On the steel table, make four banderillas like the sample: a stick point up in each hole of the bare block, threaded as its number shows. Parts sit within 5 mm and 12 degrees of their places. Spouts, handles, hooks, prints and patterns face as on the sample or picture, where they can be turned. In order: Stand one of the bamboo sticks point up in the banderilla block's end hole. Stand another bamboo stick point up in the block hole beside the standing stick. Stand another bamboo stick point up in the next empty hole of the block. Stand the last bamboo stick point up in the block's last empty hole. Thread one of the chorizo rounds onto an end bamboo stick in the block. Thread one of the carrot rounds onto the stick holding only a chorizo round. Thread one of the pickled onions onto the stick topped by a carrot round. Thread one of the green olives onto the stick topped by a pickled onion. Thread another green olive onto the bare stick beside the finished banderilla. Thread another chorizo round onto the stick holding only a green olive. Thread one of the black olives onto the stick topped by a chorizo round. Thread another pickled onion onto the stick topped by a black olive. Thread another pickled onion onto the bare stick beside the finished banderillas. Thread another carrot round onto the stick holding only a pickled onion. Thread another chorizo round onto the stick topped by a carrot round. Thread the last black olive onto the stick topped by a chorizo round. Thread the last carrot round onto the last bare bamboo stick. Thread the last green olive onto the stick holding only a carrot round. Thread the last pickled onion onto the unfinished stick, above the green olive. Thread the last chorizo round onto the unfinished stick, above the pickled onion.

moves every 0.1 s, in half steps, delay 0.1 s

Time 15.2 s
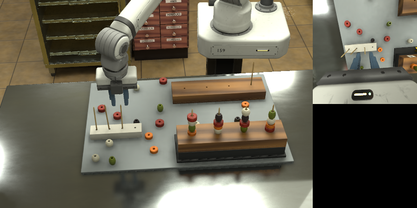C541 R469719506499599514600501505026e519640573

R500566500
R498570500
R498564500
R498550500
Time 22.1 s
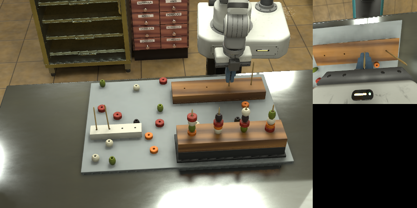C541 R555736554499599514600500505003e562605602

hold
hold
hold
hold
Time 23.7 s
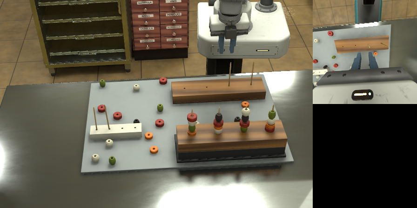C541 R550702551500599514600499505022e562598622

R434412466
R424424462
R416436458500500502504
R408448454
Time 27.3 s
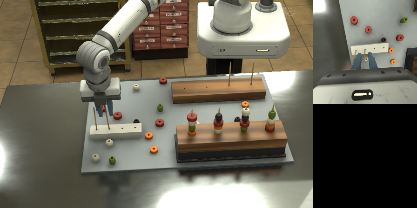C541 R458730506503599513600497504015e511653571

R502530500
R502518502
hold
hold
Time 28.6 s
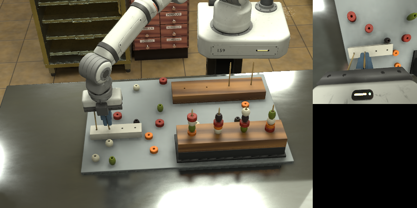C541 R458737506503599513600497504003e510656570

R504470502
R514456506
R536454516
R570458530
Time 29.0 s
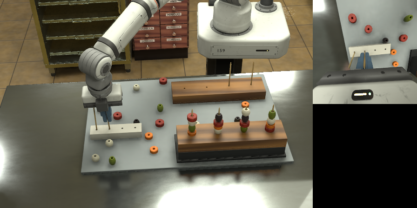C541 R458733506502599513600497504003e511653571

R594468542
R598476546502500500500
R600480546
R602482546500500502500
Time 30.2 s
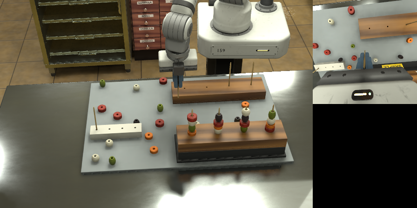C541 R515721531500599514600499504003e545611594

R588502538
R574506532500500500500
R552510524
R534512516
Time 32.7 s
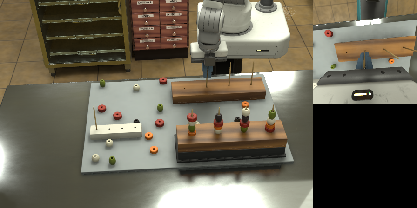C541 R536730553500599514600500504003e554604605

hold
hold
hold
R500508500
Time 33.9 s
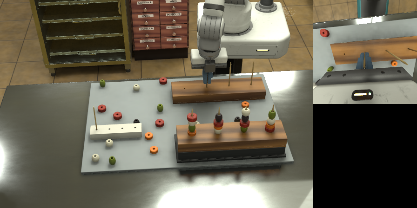C541 R537736553499599514600500504003e553606601

hold
hold
R500500502
hold
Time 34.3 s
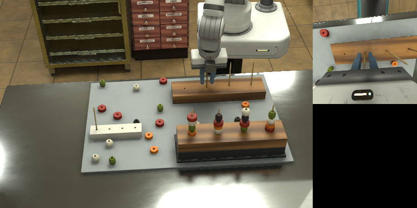C541 R536736552499599514600500504021e553606601

R500498500
R500488500
R500474500
R498454500
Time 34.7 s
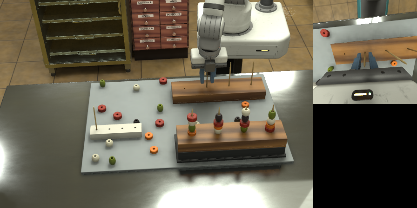C541 R537735553499599514600500504022e553606601

R496436498
R492414496
R488398492
R480388490498500500500
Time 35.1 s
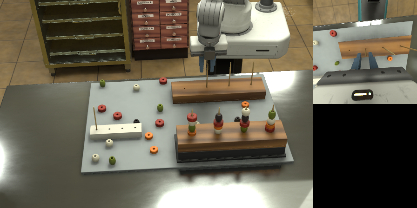C541 R535721552499599514600500505022e556602609

R474386486496500500500
R464388480496500498500
R454394474496500498500
R442402468496500500500
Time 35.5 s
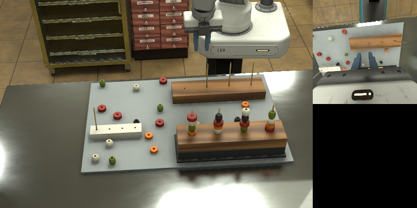C541 R530698549500599511600500505022e558599620

R432410464496500500500
R422422458496500500500
R414436452496500500504
R406452448496500500500
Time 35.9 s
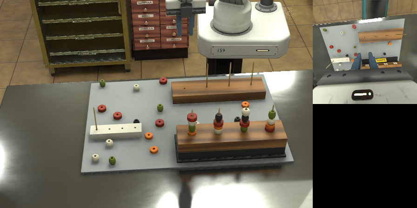C541 R516681541500600508600500505022e555600619

R400466446496500500500
R396482444494500502500
R394496444494500502500
R396510444
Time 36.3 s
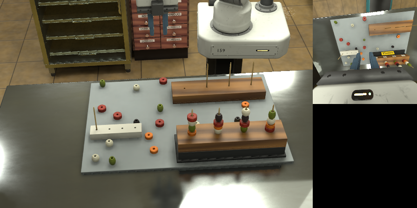C541 R496675531500600505600500505026e545605608

R396520444496500500500
R398534444494500500500
R402542448494500500500
R406554452494500502500
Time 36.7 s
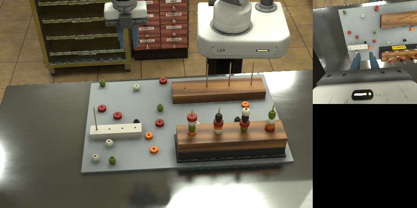C541 R476679520501600502600499505026e531615595

R410564452494500502500
R418574454494500500500
R426582460494500500500
R438590466
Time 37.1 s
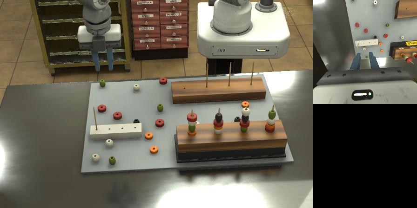C541 R458692510501600499600499505026e518630584

R448592474496500502500
R466584482496500502500
R480572488496500500500
R492550494496500500500
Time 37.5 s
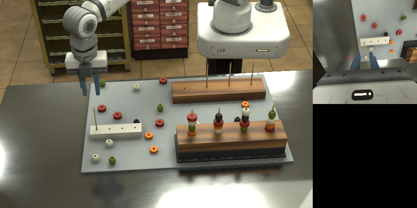C541 R449710505500600496600500505026e510644578

R496534498
R500516500
R500506502
hold
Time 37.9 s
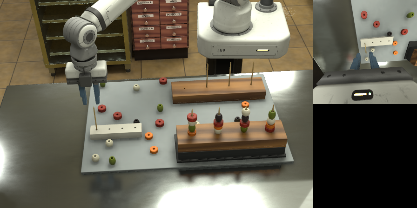C541 R448716505500600495600500505026e508646578

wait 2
R502510500500500502500
R502522498502500502500
R504540496504500504500
R504552496504500506488
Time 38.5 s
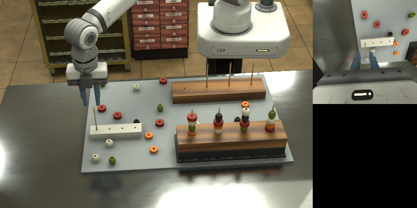C541 R448718505499600495600501505026e509646577

R504566498
R502568500
R498562502
R498548502
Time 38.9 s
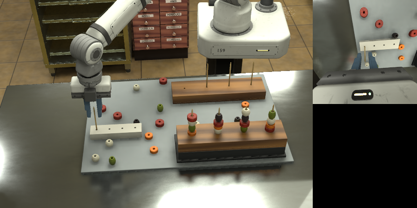C541 R449730504497600497600503505016e508649575

R498530502
R500516500
R500506500
hold
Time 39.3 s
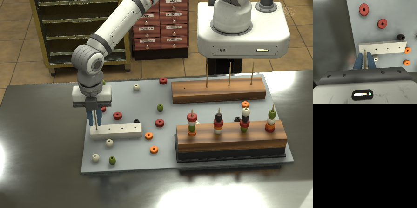C541 R449737505497600497600503505014e507652574

R500500500500500500486
hold
R500500500
hold
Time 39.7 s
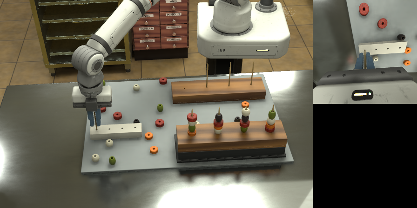C541 R449737504497600497600503505004e507652574

hold
hold
R500498500
R500488500
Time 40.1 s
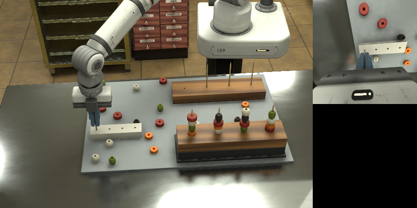C541 R449737504497600497600503505003e507652574

R502474502
R506458504
R518446510
R546448524
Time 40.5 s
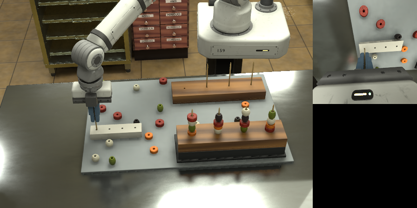C541 R449732505497600497600504505003e508650575

R576456540
R596472552500500498500
R600482554
R602490554
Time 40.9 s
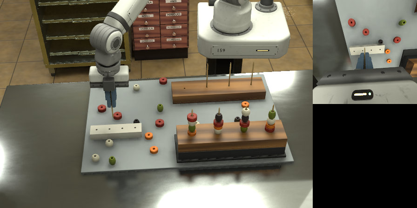C541 R464724513497600497600503505003e517633582

R602492554500500498500
R604494554498498498500
R602496554
R604498554500500496500
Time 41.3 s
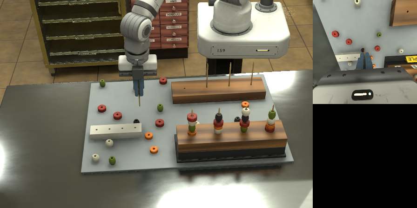C541 R485723523498600496600503505003e529619591

R602500554500500496500
R600502552
R594502550
R582502542500500498500
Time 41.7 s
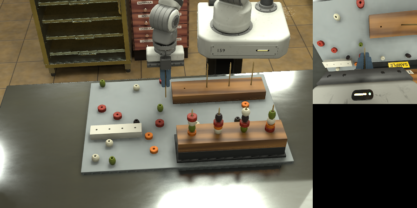C541 R505723534499600495600501505003e541609600

R566502534
R546504524
R530502516
R514502508500500498500
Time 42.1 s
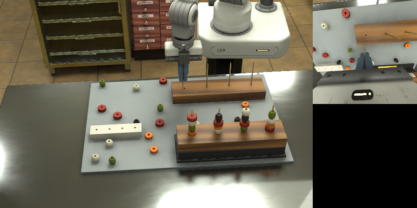C541 R517724540500600495600501505003e548605606

R506500502
hold
hold
hold
R498500510
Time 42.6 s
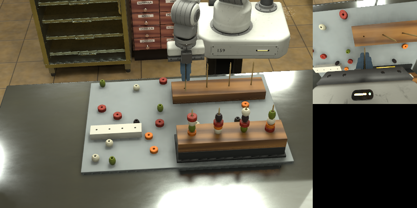C541 R518724541500600495600500505003e548604607

R498502520
R500506532
R500510538
R500516540
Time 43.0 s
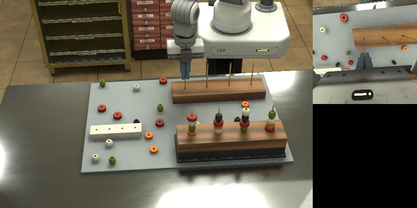C541 R518725544500600495600500505003e549604609

R498516532
R500512520
R500510510
R500508504
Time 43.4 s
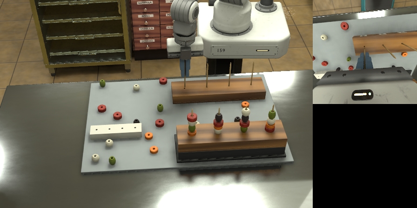C541 R518727551500600495600500505003e549603611

R500508502
R500508502
R500508500
R500506500
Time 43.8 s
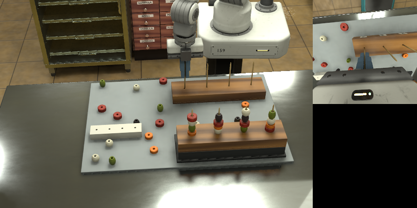C541 R518729551500600495600500505003e548603610

hold
hold
hold
hold
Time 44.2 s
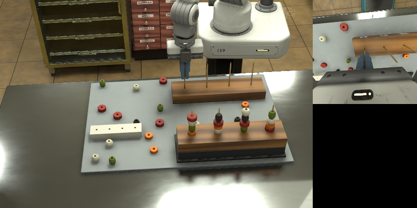C541 R518730551500600495600500505003e548603610

R500508500
R500516500
R500524500
R500524500
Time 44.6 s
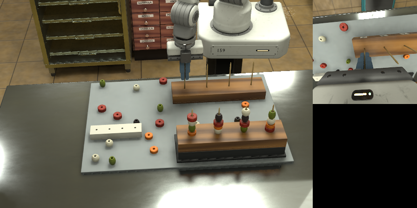C541 R518731551500600495600500505003e547604609

R500520500
R500512500
R500508500
R500504500500500500519
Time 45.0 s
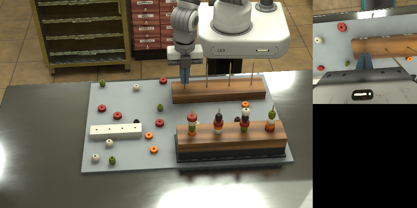C541 R518735551500600495600500505003e546605606

hold
R500500500
hold
hold
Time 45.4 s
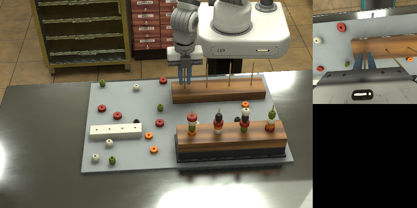C541 R518736551500600495600500505019e546605606

hold
R500498500
R500488500
R500474500
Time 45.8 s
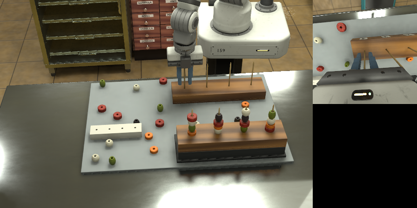C541 R518736551500600495600500505022e546605606

R500454500
R498436500
R496412500
R494396498
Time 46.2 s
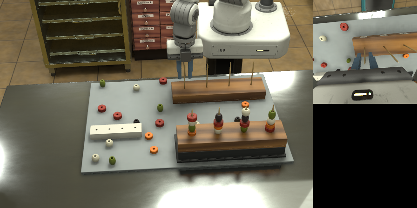C541 R518728551500600495600500505022e549603611

R488386494504500500500
R482384492510500500500
R472386488514500500500
R462390482514500500500
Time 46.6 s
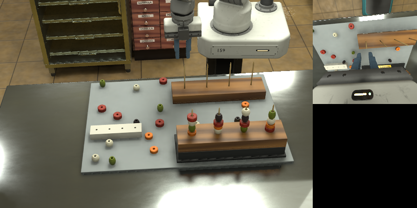C541 R516706550500600497600500506022e554599621

R446402474514500500500
R428420466514500500515
R408458458514500500500
R398496454512500500500
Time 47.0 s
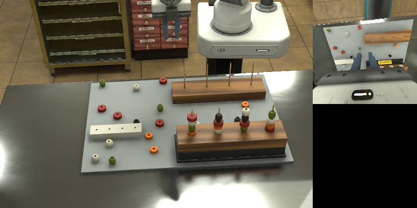C541 R506686546500600507600500506022e551600618

R398536454514500502500
R406560458514500502500
R416580462514500502500
R424590466512500502500
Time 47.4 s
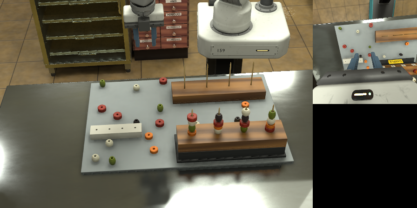C541 R486690537500599516600499506037e538609602

R432598470512500502500
R440602474512500502500
R446606476512500502500
R454608478512500502500
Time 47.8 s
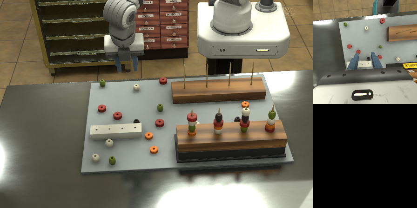C541 R472708531499597525600499505037e525623588

R462610482512500502500
R472606486510500502500
R480592492510500500500
R490574496508500500500
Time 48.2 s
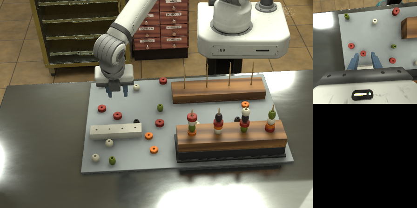C541 R464730527499594533600500505037e516639577

R496554498
R498536500502498502500
R498516500
R500506500
